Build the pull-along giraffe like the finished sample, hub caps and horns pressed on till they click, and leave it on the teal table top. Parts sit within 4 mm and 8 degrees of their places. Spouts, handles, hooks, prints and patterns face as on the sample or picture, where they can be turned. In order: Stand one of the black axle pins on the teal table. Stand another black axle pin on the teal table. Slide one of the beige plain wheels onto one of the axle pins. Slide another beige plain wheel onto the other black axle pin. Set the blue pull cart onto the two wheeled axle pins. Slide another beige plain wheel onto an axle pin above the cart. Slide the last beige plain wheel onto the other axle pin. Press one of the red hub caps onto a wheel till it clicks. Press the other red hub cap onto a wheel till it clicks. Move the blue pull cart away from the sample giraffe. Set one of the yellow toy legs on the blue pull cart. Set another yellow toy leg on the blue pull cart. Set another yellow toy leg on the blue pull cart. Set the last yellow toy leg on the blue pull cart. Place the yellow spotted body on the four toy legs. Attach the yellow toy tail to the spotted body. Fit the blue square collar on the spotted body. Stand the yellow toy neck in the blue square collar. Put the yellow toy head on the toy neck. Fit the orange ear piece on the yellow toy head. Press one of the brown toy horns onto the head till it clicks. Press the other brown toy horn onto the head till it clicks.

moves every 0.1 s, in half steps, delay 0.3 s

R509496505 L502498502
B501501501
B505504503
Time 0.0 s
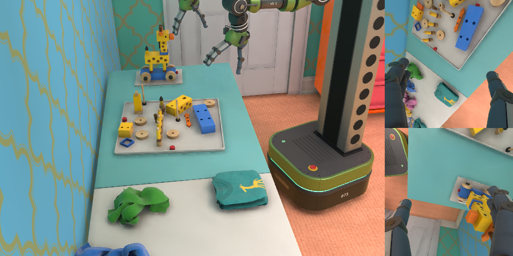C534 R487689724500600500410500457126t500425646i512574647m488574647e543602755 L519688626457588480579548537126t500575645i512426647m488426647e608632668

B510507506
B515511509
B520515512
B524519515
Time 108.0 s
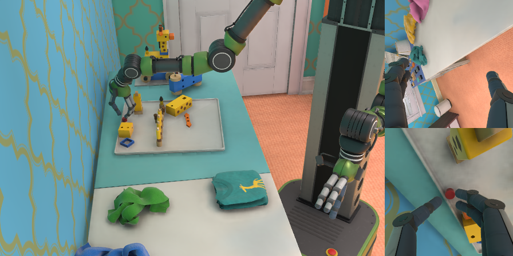C534 R416749644500600500594500466022t500480646i512519646m488519646e518682636 L580715464455566440540575553126t500575645i512426647m488426647e647695553

R514500496
R518498495
R519498495
R518498495
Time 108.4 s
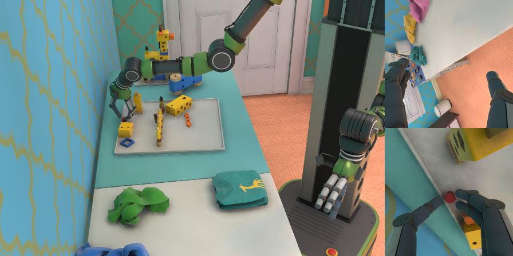C534 R416751644500600500594500466022t500480646i512519646m488519646e519682636 L580715464455566440540575553126t500575645i512426647m488426647e647695553

R517498493
R517498493
R519498493
R518498495
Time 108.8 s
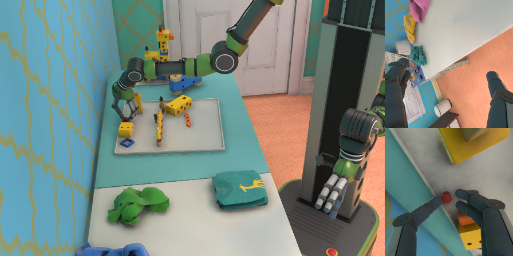C534 R419751643499600500594501466022t500480646i512519646m488519646e522684635 L580715464455566440540575553126t500575645i512426647m488426647e647695553

R518498495
R518498495
R516496496
R508492497
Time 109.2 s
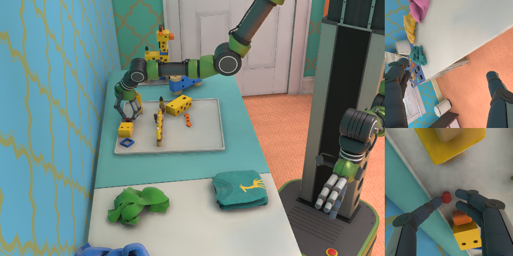C534 R422751642500600500594500466022t500480646i512519646m488519646e525686635 L580715464455566440540575553126t500575645i512426647m488426647e647695553

R500490500
R492490503
R491492505
R493494505
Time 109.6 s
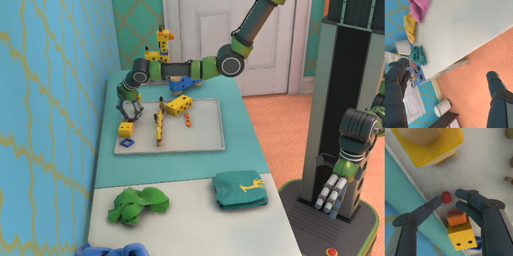C534 R423751642499600500594501466022t500480646i512519646m488519646e526687635 L580715464455566440540575553126t500575645i512426647m488426647e647695553

hold
hold
hold
R502506500t500498499i500502500m500503500
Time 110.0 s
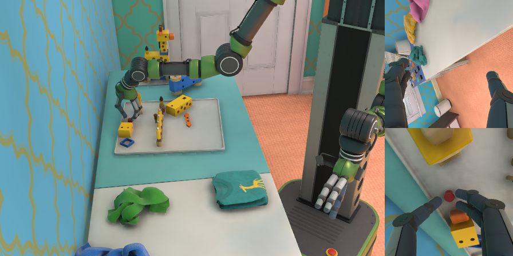C534 R422750642500600500594500466022t500480646i512519646m488519646e525686635 L580715464455566440540575553126t500575645i512426647m488426647e647695553

R502514500t500505499i500497500m500496500
R502516500t500505500i500496500
R502512500
R502508500t500504500i500496500m500495500
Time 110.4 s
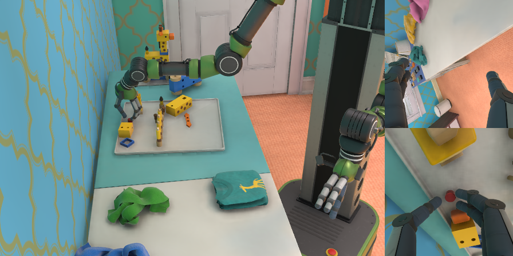C534 R422751642500600500594500466022t500480645i512519646m488519646e524685635 L580715464455566440540575553126t500575645i512426647m488426647e647695553

Rt500505500i500496500m500495500
Rt500500501i500499500m500498500
Rt500504498i500498499m500498499
Rt500508496i500495498m500494497
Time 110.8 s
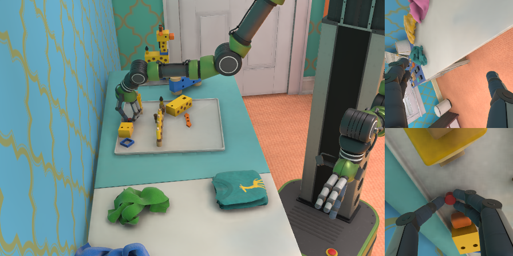C534 R421753642500600500594500466012t500485646i512515646m488514647e524685635 L580715464455566440540575553126t500575645i512426647m488426647e647695553

Rt500512494i500492497m500492496
hold
R502494500t500510496i500491497m500491497
R504482499500502500500
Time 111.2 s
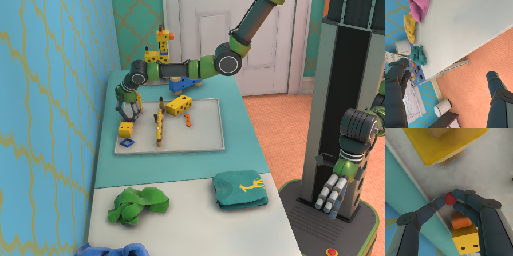C534 R421753642500600500594500466010t500487645i512515646m488513646e524685635 L580715464455566440540575553126t500575645i512426647m488426647e647695553

R506466501t500509497
R517450504500508500500
R529442506500514500500
R548438511500524500500
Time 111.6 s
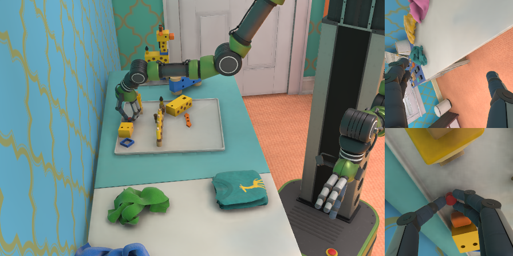C534 R422751642500600500594500465010t500487644i512514646m488513646e524686635 L580715464455566440540575553126t500575645i512426647m488426647e647695553

R565438517500534500500
R579440529500540498500
R588444537500544498500
R592452547500544498500
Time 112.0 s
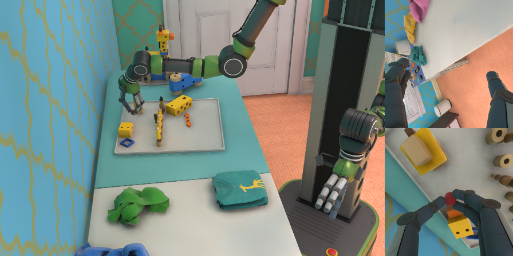C534 R428741644499600500589501454010t500487645i512514646m488513646e531689635 L580715464455566440540575553126t500575645i512426647m488426647e647695553

R593458553500546498500
R590464563500546498500
R585468570500546498500
R579472579500546498500
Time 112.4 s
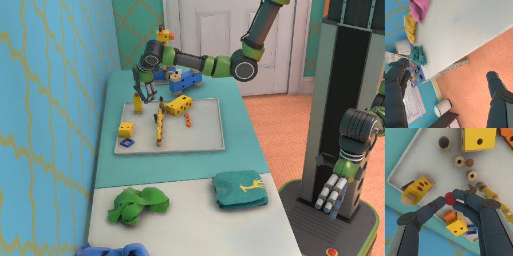C534 R444732651500600500573500432010t500487645i512514646m488513646e542693636 L580715464455566440540575553126t500575645i512426647m488426647e647695553

R571476584500544498500
R565480593500544498500
R557482599502544498500
R548486602502546498500
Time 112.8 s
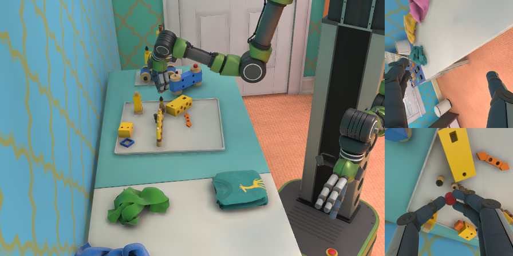C534 R457727664500600499552499415010t500487645i512514646m488513646e549695637 L580715464455566440540575553126t500575645i512426647m488426647e647695553

R540488605502546498500
R530492609500544500500
R522494606500542500500
R512496593500532500500
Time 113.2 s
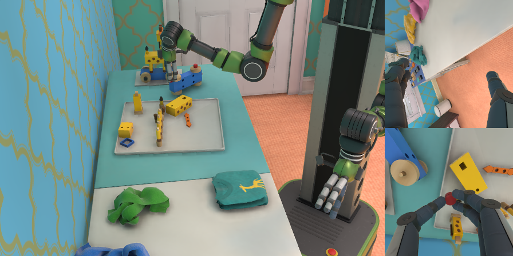C534 R466725681500600499527499404010t500487645i512514646m488513646e549695641 L580715464455566440540575553126t500575645i512426647m488426647e647695553

R505500576502522500500
R501506550502512500500
R502510528
R501510510
